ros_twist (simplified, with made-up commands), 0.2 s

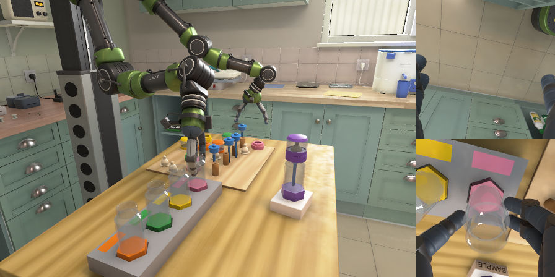R 538 -465 959, 1 2 -100, -14 99 2, 42, tips 0 -30 145, 12 29 147, -12 29 147. L 601 220 895, 0 0 -100, -100 0 0, 126, tips 0 75 145, 12 -74 147, -12 -74 147. Base. Camera 748 -1087 1262, -26 91 -33, 96 26 -2

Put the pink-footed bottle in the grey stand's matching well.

right_twist: {linear: {x: 0.000, y: -0.001, z: 0.034}, angular: {x: 0.00, y: 0.00, z: 0.00}}
right_gripper: {position: 0.048}
right_thumb: {thumb_x: 0.000, thumb_y: -0.016, thumb_z: 0.001}
right_index: {index_x: 0.000, index_y: 0.015, index_z: 0.001}
right_middle: {middle_x: 0.000, middle_y: 0.020, middle_z: 0.001}
left_twist: {linear: {x: 0.000, y: 0.000, z: 0.000}, angular: {x: 0.00, y: 0.00, z: 0.00}}
left_gripper: {position: 0.126}
left_thumb: {thumb_x: 0.000, thumb_y: 0.000, thumb_z: 0.000}
left_index: {index_x: 0.000, index_y: 0.000, index_z: 0.000}
left_middle: {middle_x: 0.000, middle_y: 0.000, middle_z: 0.000}
cmd_vel: {linear: {x: 0.000, y: 0.000}, angular: {z: 0.00}}
